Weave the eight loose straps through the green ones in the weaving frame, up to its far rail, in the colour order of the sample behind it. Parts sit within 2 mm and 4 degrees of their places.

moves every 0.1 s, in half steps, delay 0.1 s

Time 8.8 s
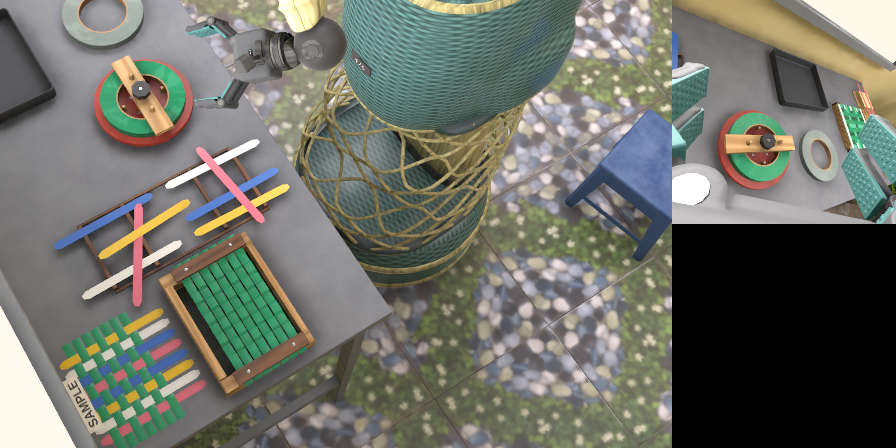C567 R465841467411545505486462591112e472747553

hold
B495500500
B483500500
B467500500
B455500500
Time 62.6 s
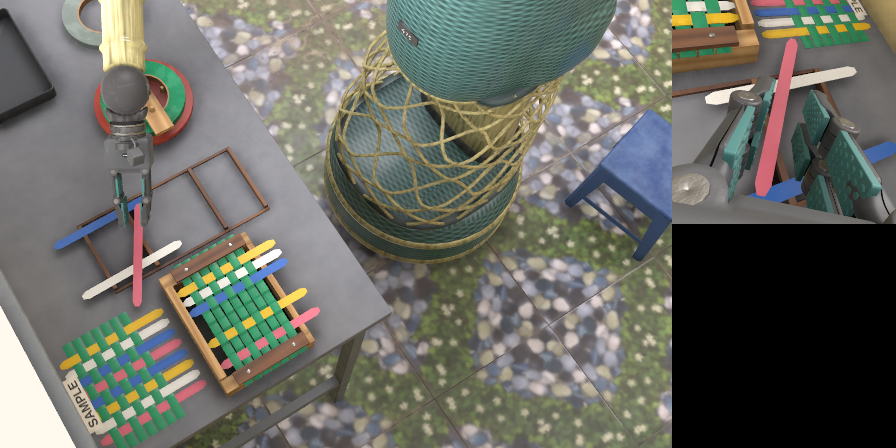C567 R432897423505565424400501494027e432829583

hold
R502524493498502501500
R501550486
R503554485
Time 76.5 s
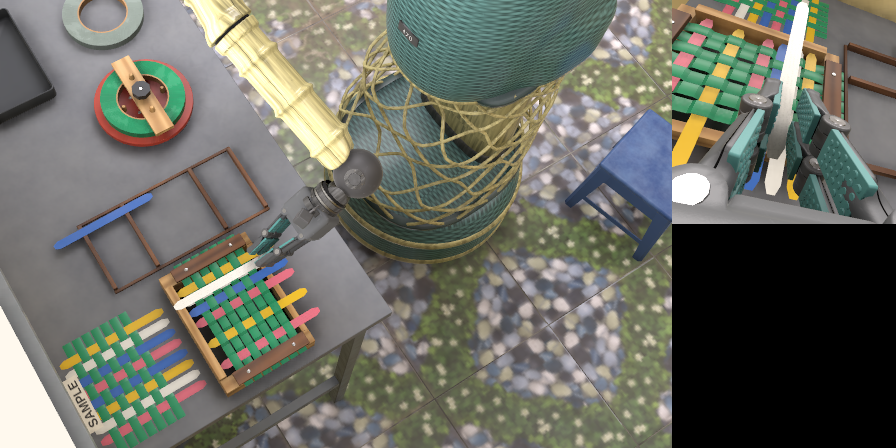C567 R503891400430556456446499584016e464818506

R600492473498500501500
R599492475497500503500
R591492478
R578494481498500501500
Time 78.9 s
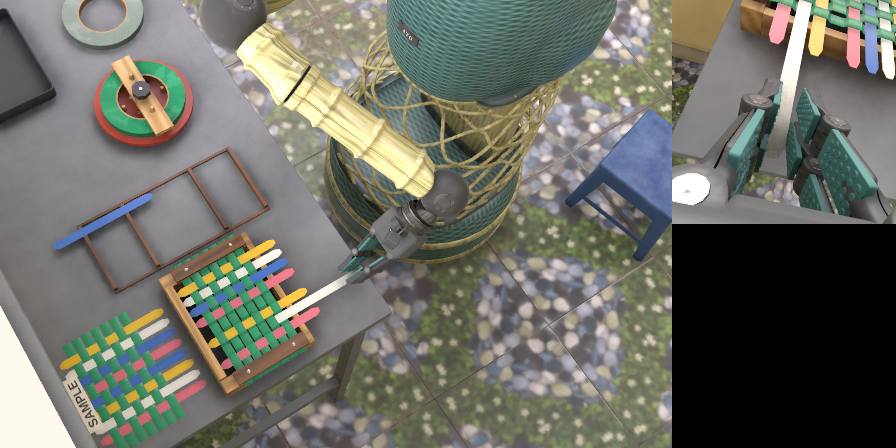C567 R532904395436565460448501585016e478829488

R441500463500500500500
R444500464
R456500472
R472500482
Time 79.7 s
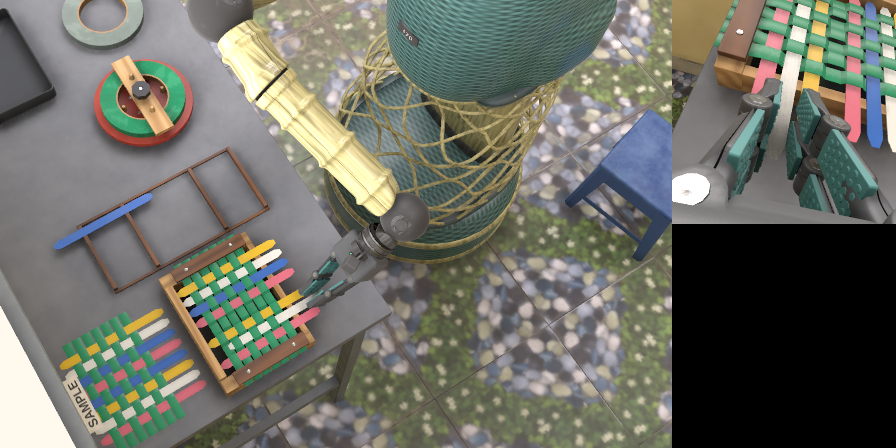C567 R519904387436565460448501585016e474830491

R502500499500500500510
R500500500500500500509
hold
hold
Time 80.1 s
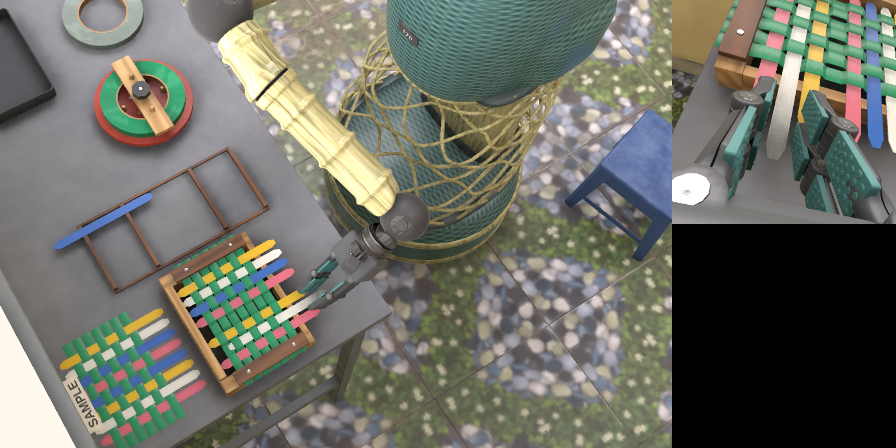C567 R519904387436565460448501585025e474830491

R514500507
R535502520
R540502526501498502500
R528500518
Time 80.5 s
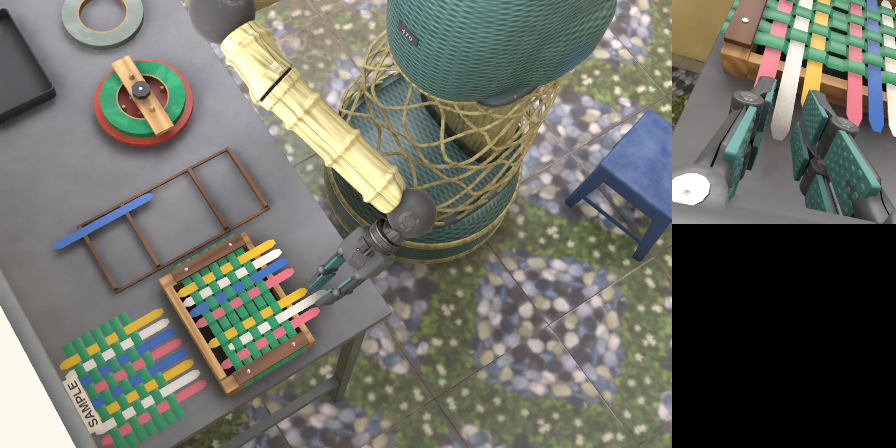C567 R525904391436565460447500585025e476830490

R512500508
hold
hold
R501500502500500500475
hold
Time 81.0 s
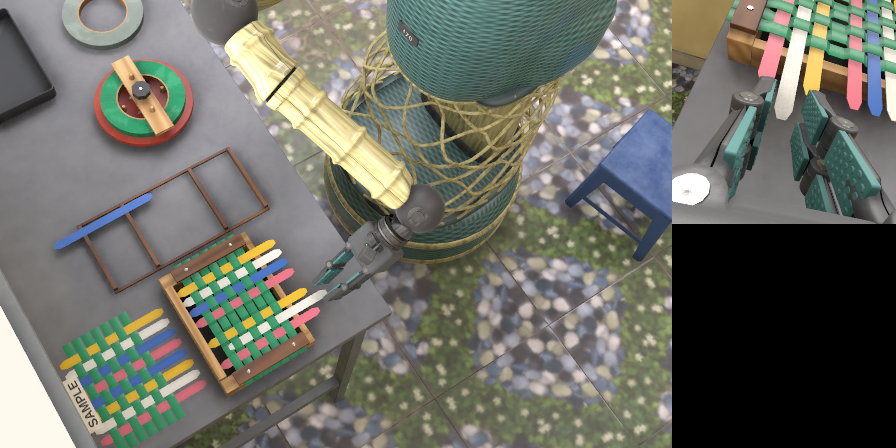C567 R526904391436565460447500585025e476830489

R500500500
hold
R497498497
R478498487
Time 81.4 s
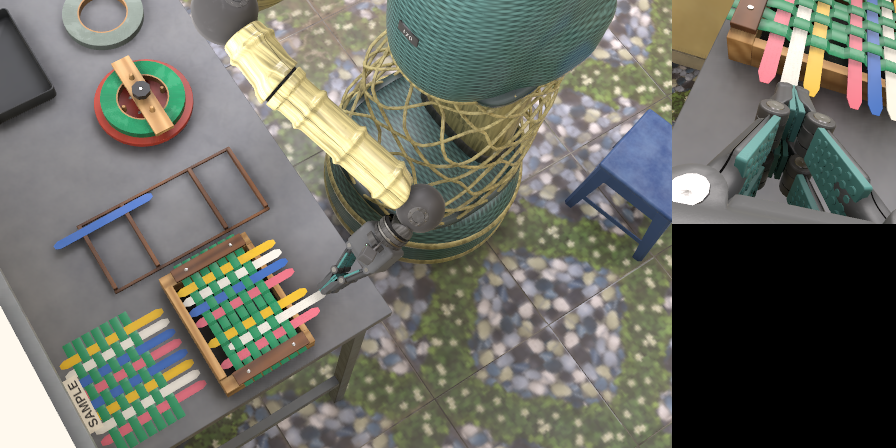C567 R526904391436565460447500585000e476830489

R461500475
R461500475
R473502483
R483502488
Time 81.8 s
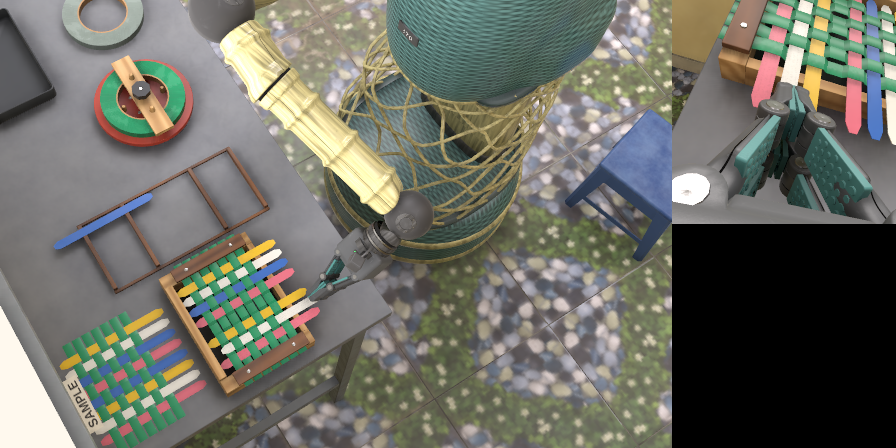C567 R519904387436565460447500585000e474830491

R489502493
R495502497
hold
hold
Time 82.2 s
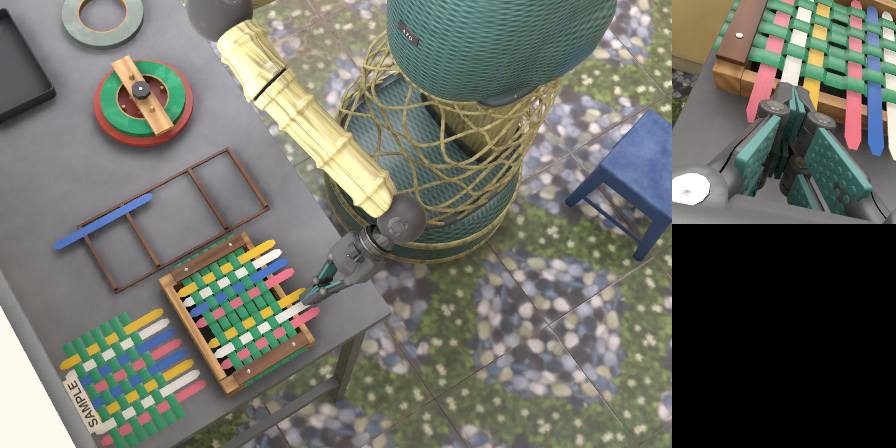C567 R517904386436565460447500585000e474830491

R498466504500500500521
R492438512
R466444531
R435474547498500501500
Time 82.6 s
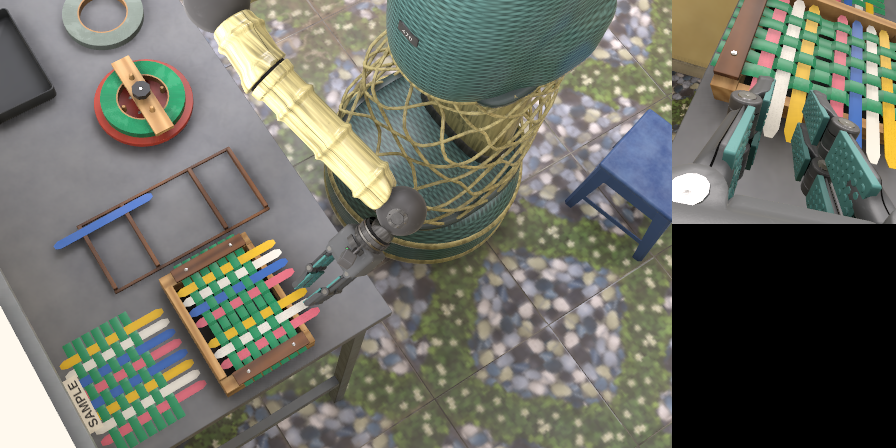C567 R512894390436565460447500585027e471825496

R416496552
R411502553498500501500
R413502555
R413504555498500501500
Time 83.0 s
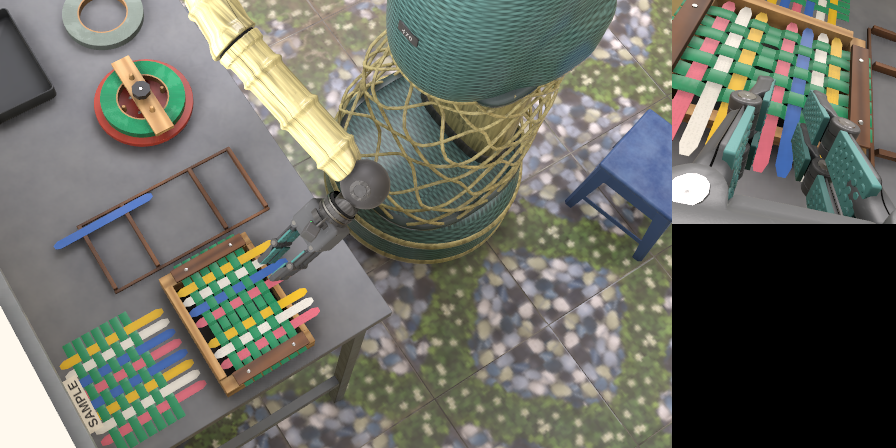C567 R496895400435564459446501584027e458823511

R413504555
R416504552
R414504553498500501500
R414504553
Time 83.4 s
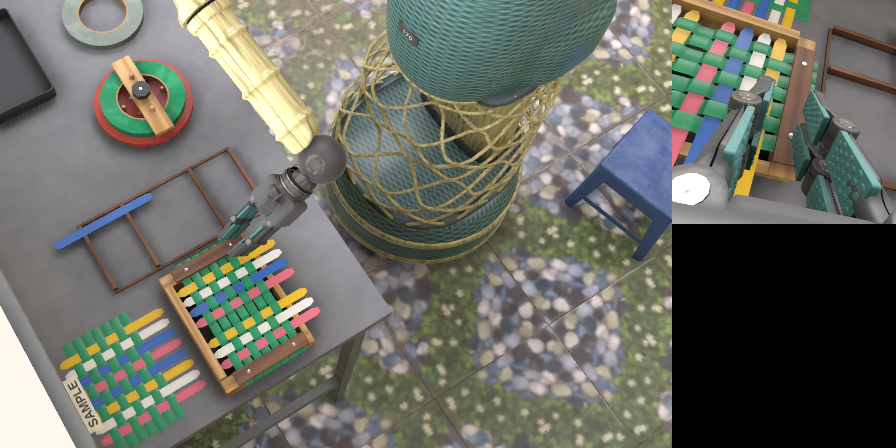C567 R477896412435563458446501584027e447823529

R416504555
R414502553498500501500
R414502553
R413502555
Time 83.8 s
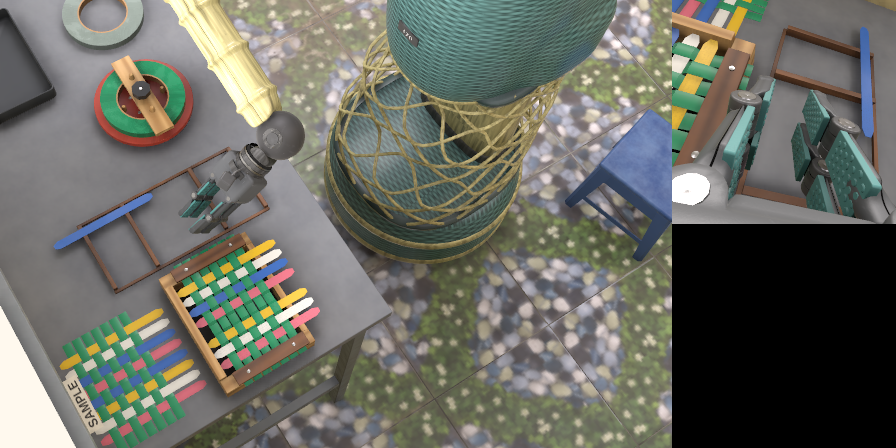C567 R458896424435562457446502584027e439823548

R414504553497500500500
R416502552
R423504548
R434502540
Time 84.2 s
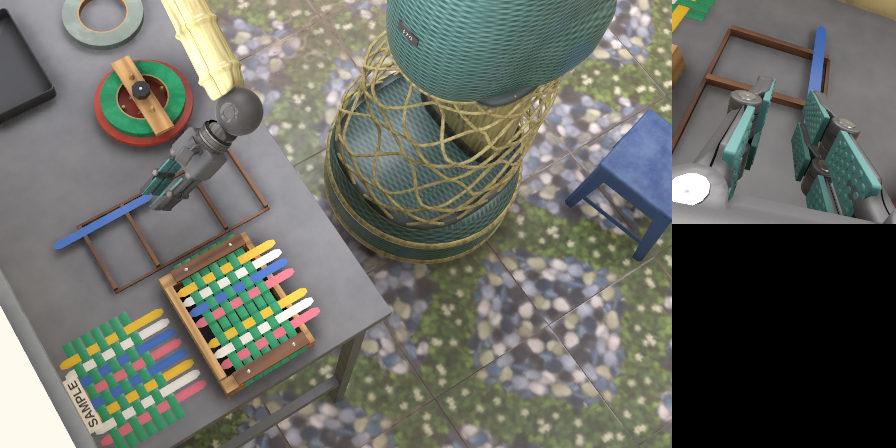C567 R438897436435562456446503584027e434825567

R462502524
hold
hold
R502498499
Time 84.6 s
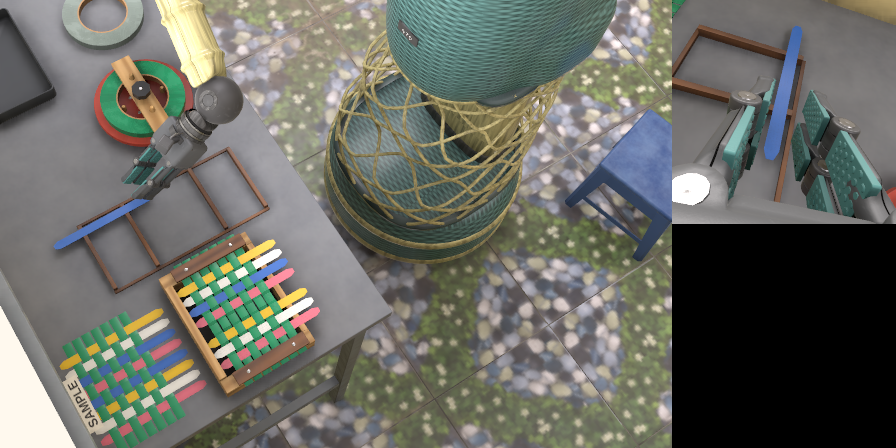C567 R435897438435562456446503584027e433826571

R500504500
R494526499e495522497
R492548496500500503500
R489552496
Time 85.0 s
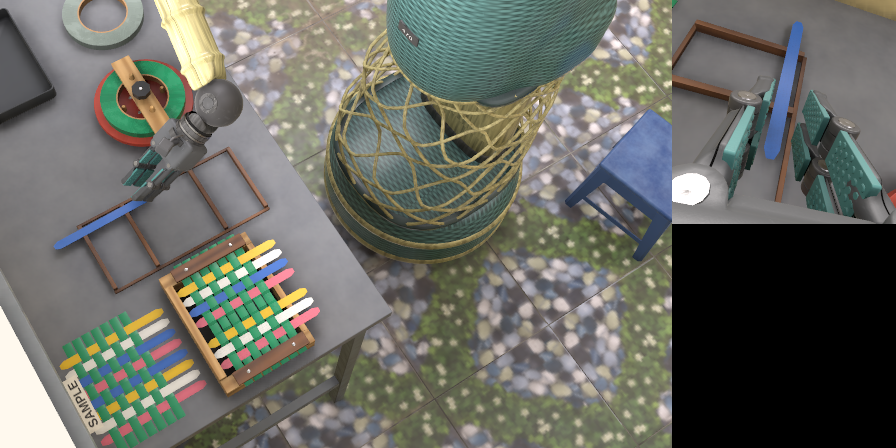C567 R434902438434561456446503584027e433829571

R495540497
R499518498
hold
hold
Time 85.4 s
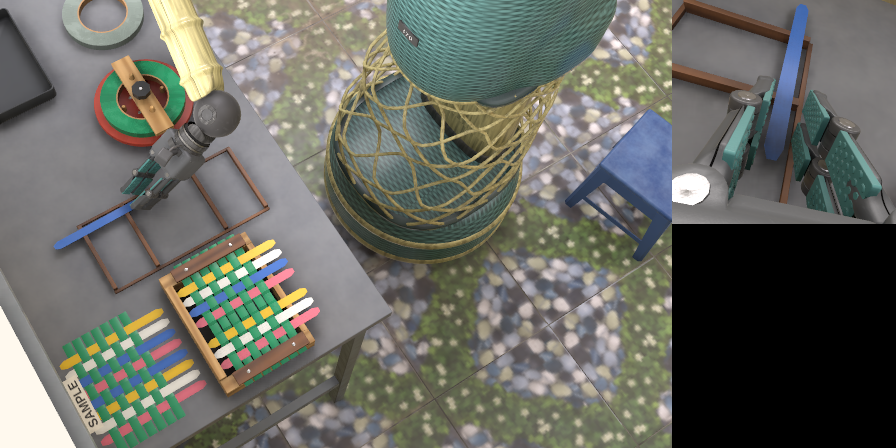C567 R433908438434561456446502584027e432832569

R502500499500500500486
hold
hold
R500500500
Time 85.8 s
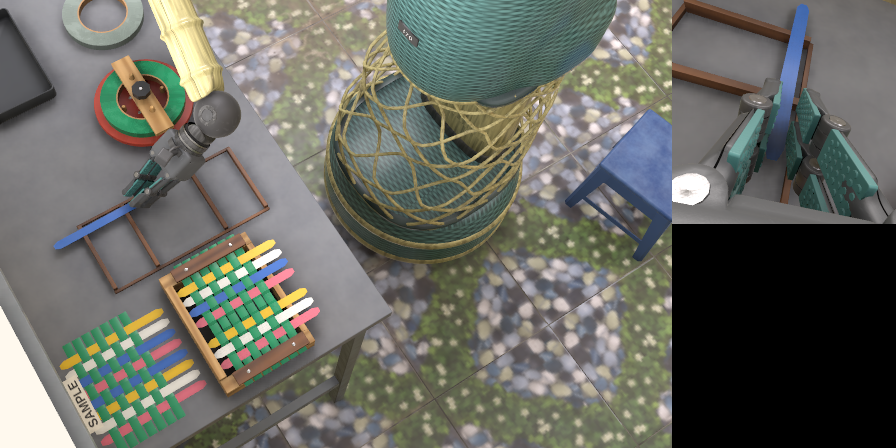C567 R433908438434561456446502584016e432832569

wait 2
R500472500
R506444498
R529432488
R557442478
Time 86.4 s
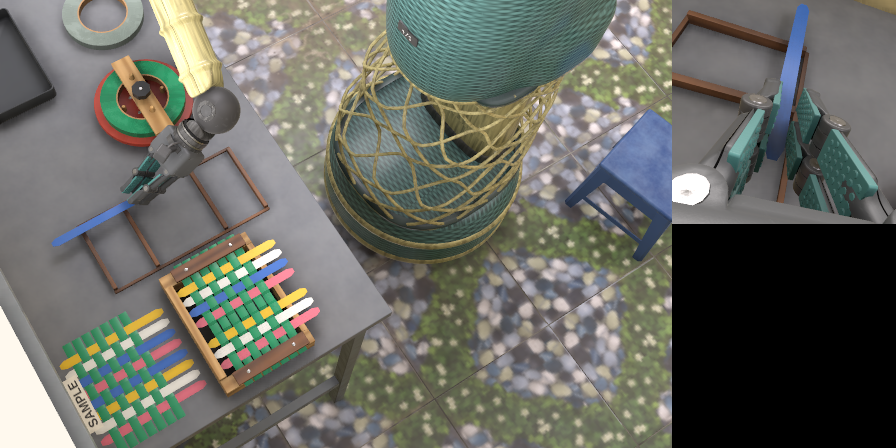C567 R436899437434561455446503584016e433827570

R580464467501500502500
R593482464500502503500
R599490462
R599492462500500503500
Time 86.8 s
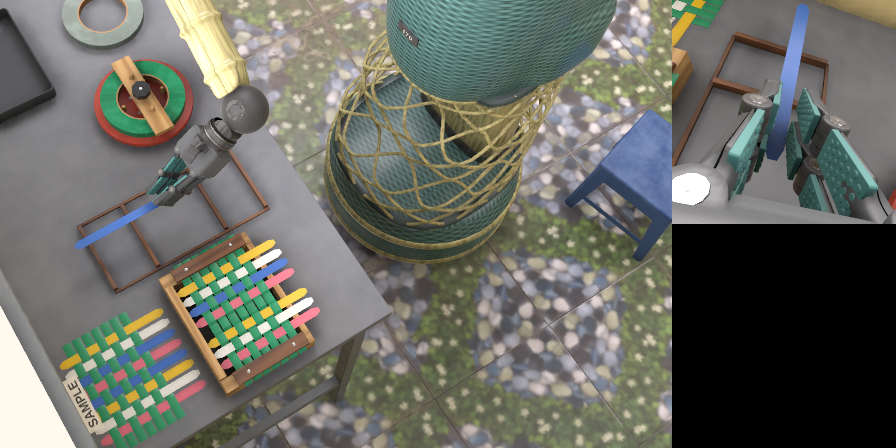C567 R452894431433560456446502584016e438822555

R599492462500500503500
R599492462500500503500
R599494462500500503500
R597492463500500503500
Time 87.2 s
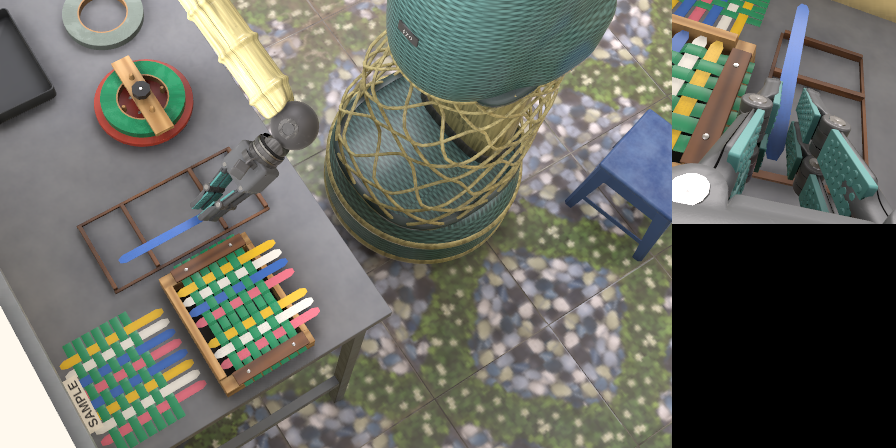C567 R476892421432558456446501584016e445819536

R599492462500500503500
R599492462
R599494462498500501500e550504416
R599492462497500503500
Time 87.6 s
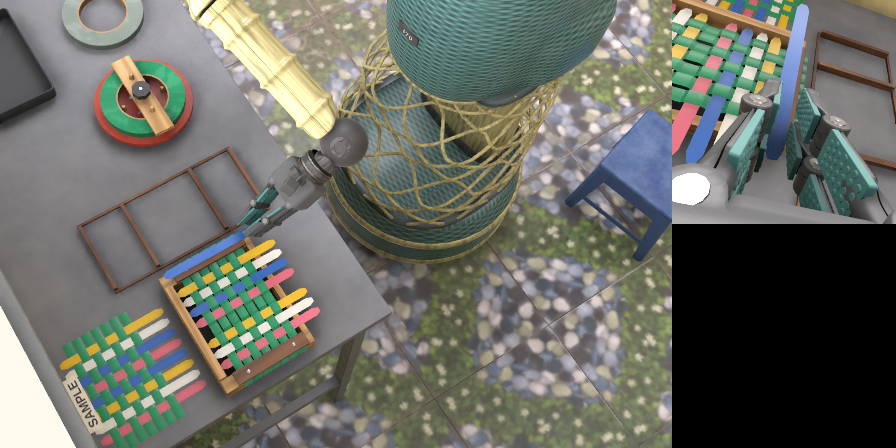C567 R494890414431558456446500584016e455818518

R596492462
R597492463500500503500
R591494466500500503500
R577494470
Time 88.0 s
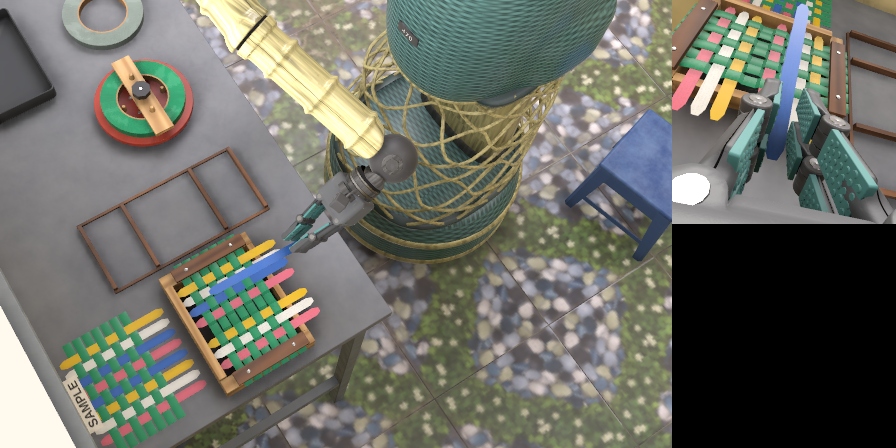C567 R518889405430556456447500585016e468818501

R543496483498500501500
R515498496
hold
hold
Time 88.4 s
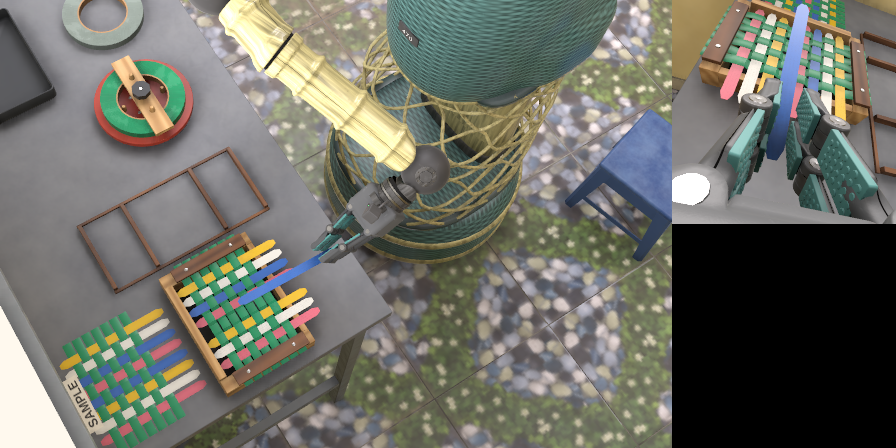C567 R523888403429555455447500585016e473818497

R528516518503500495500
R556532536508500488500e518496485
R573542546510500487500e532484479
R573542546508502485500e528496477
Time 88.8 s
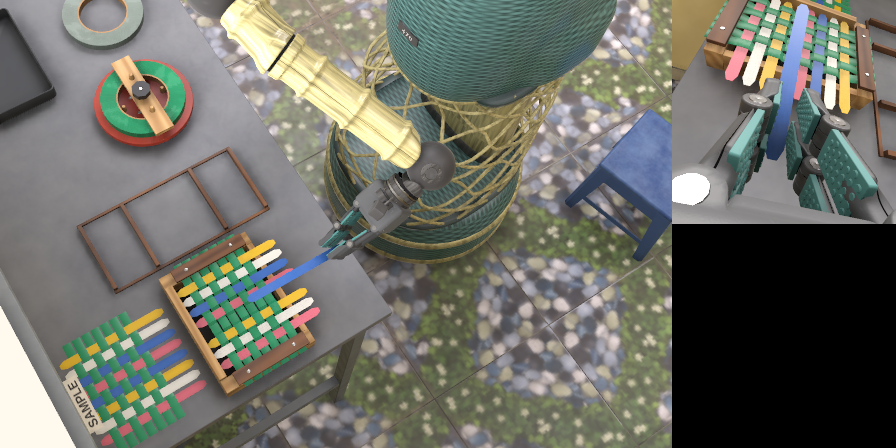C567 R533894409433561457446500584016e476818494

R549546534508502488500e512522480
R525546518
R508532506
R500514500
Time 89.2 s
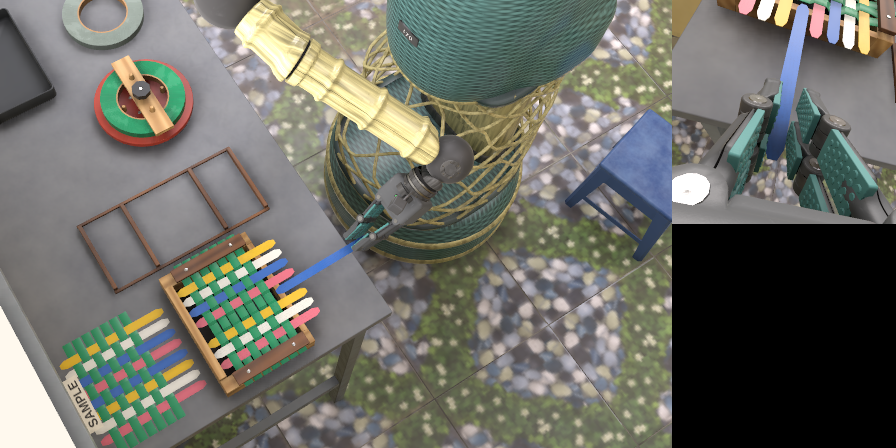C567 R540902414436566460447500585016e478822490

R493504495
R485502492
R476500484
R466500479
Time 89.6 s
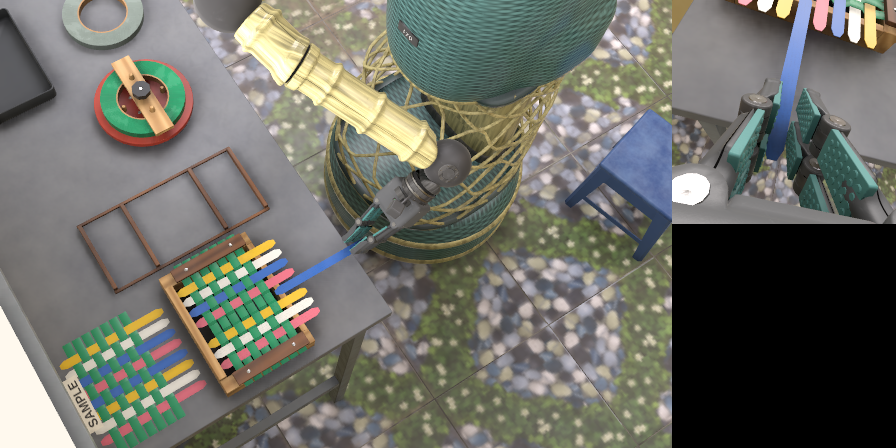C567 R538904413436566460447500585016e477822491

R452500470
R442500465
R440500462
R440500462499500498500
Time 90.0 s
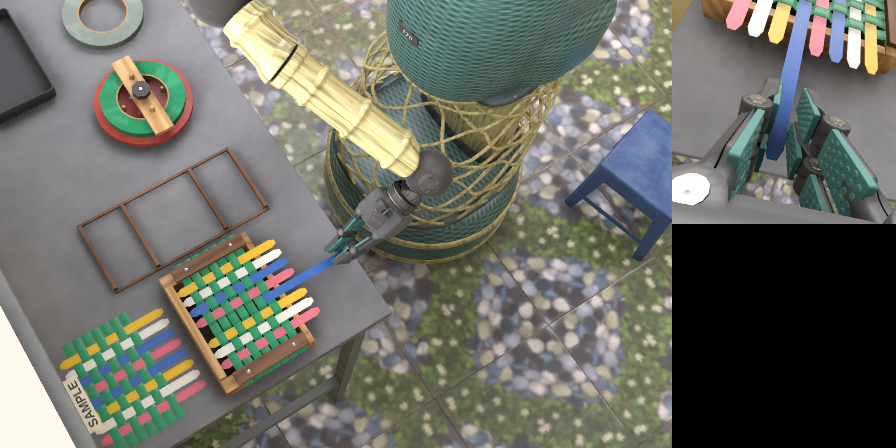C567 R527903406436566461447500585016e472823495

R440500462
R444500464
R456498472
R471498480
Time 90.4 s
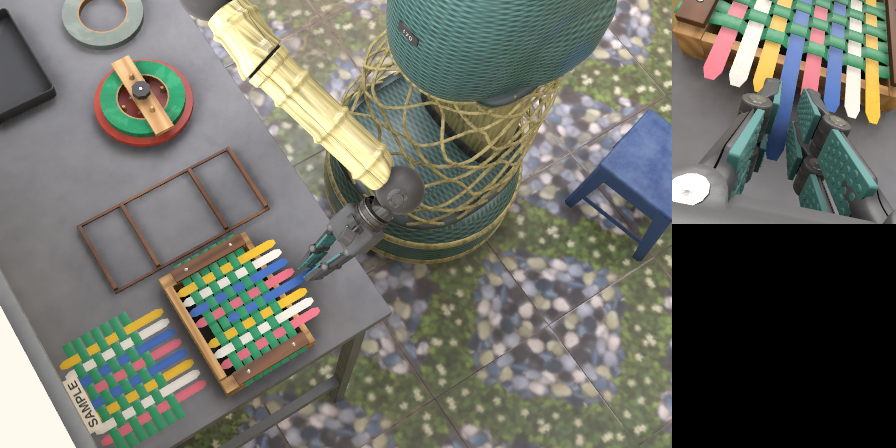C567 R514904397437567461448501585016e469824498

R487500490
R496500498
hold
hold
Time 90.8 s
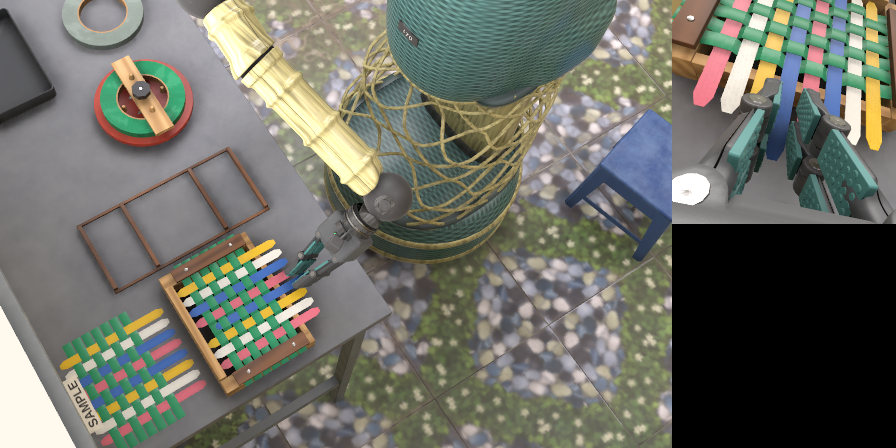C567 R512904396437566460447501585016e468824499

R500500500500500500510
R500500500500500500509
hold
hold
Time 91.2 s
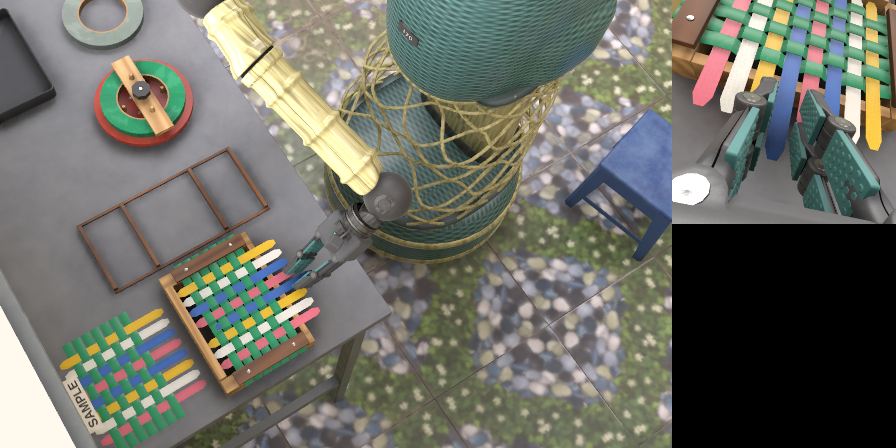C567 R512904396437566460447501585025e468824499

R505500503
R524502514501500502500
R540504524
R538504523
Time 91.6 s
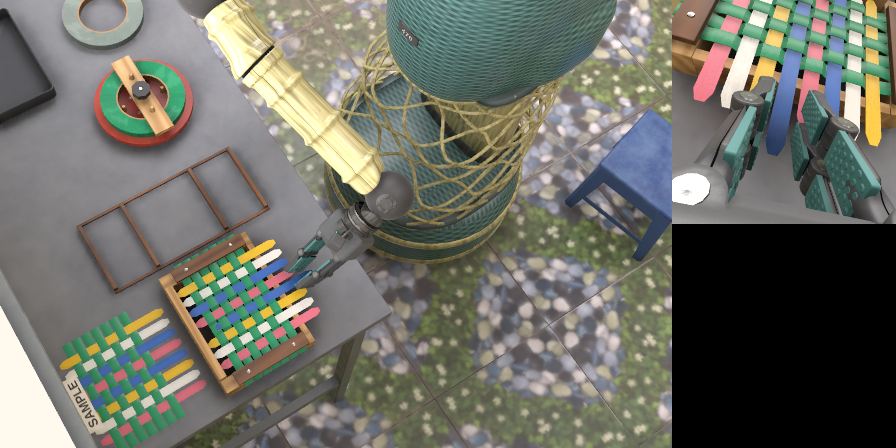C567 R515904398436566460447500585025e470824497

R523502515
hold
hold
R500500500502500499475
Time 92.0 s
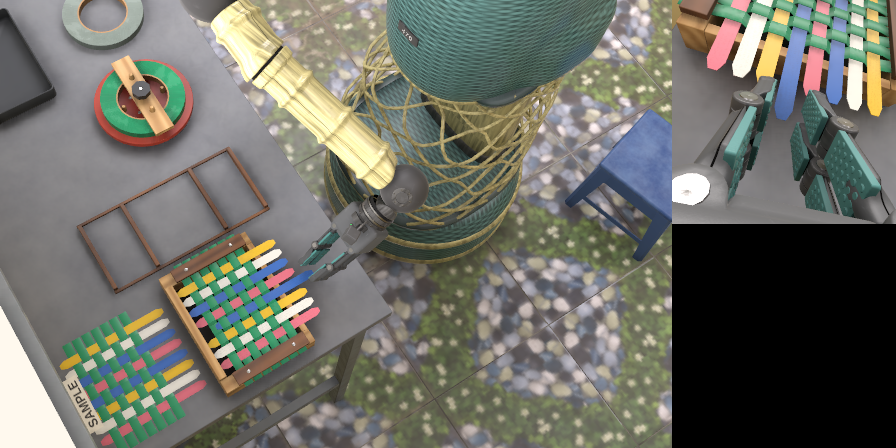C567 R519904401436566460447500585025e470824497

hold
hold
hold
R499500498
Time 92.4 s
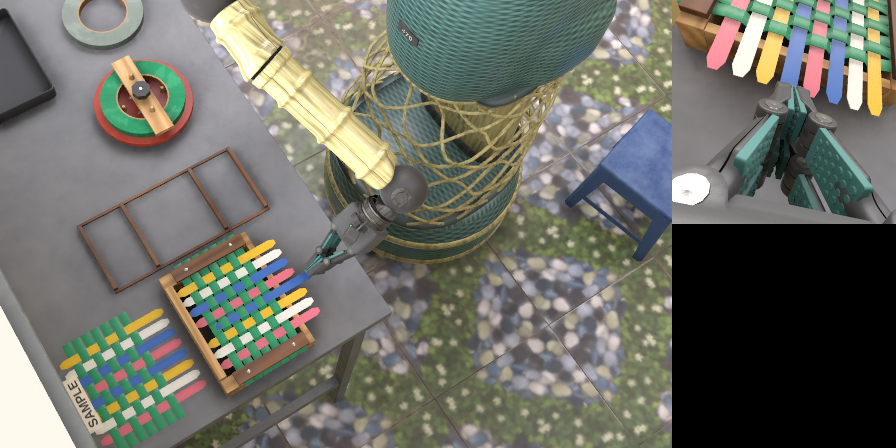C567 R519904401437567461447500585000e470824497

R481500487
R462500477
R462500477
R473500483
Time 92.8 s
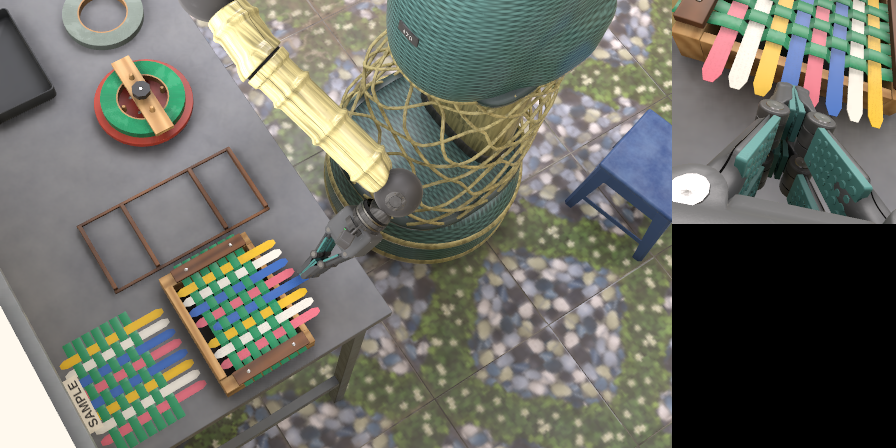C567 R514904398437567461447500585000e469825498

R484500487
R489500493
R495498497
hold
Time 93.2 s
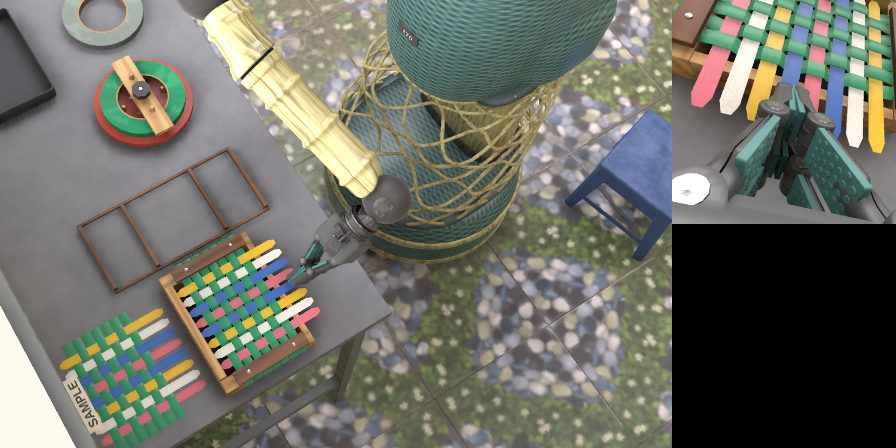C567 R511904396437567461447500585000e468825499

hold
hold
R501472502498500501500
R505442503498500501540
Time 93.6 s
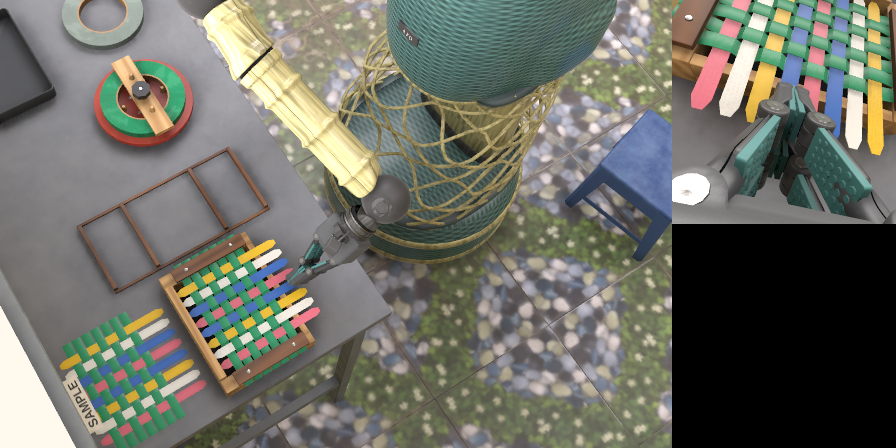C567 R511900396437566460447500585000e468824499

R512420505498500504540
R515416506497500505540
R517412504496500508540
R518414506495500509540
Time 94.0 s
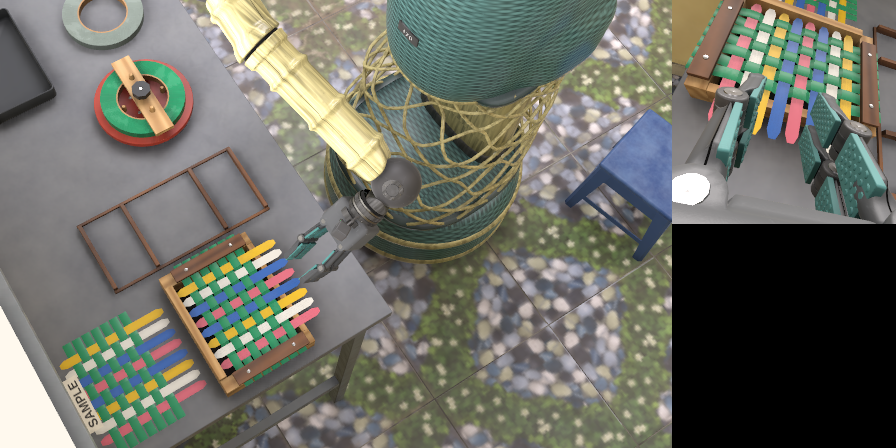C567 R515882397434563459447500585066e471813502

R519424505494500508540
R515436503495500507534
R508462501
hold
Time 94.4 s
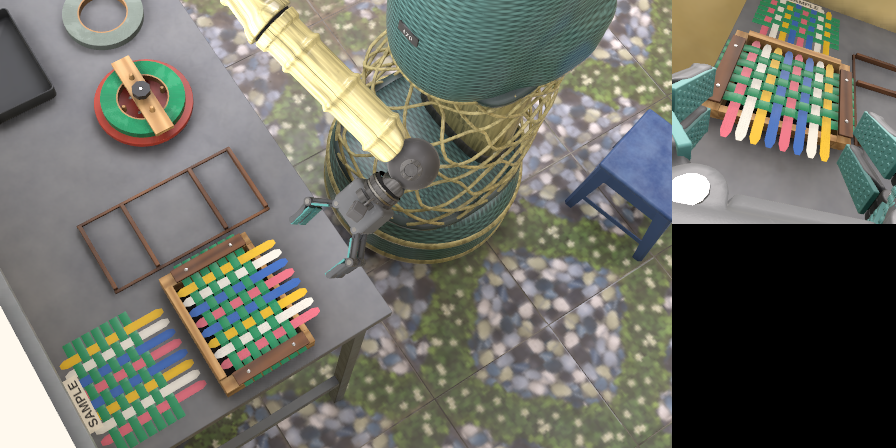C567 R517871397432559457447500585112e474805503

hold
hold
hold
hold
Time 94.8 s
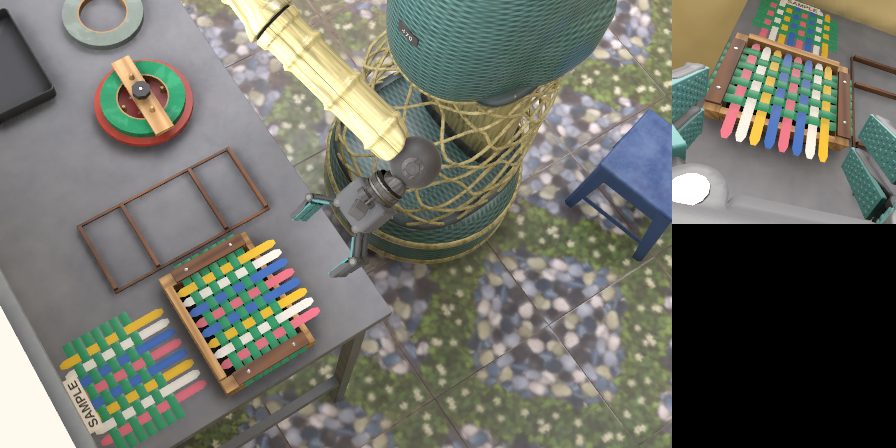C567 R517871397432559457447500585112e474805503

hold
hold
hold
hold
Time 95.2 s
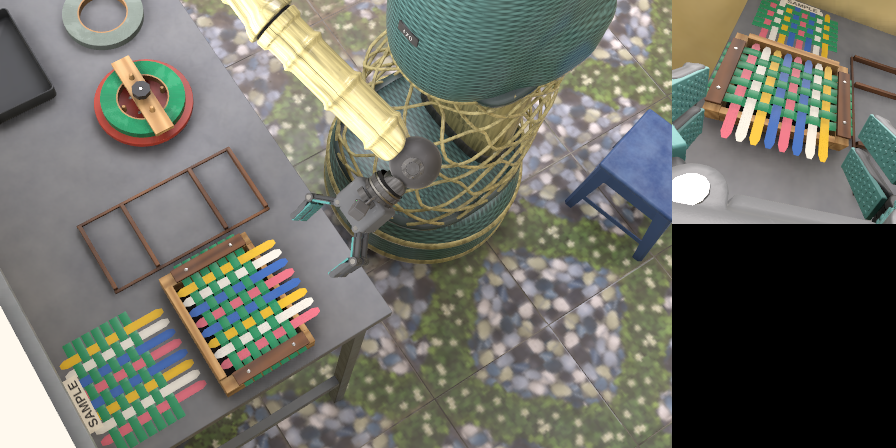C567 R517871397432559457447500585112e474805503

hold
hold
hold
hold
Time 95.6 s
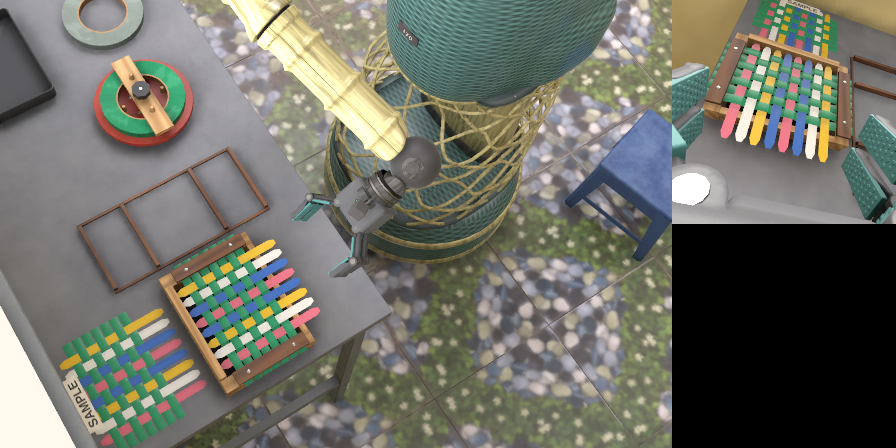C567 R517871397432559457447500585112e474805503

done
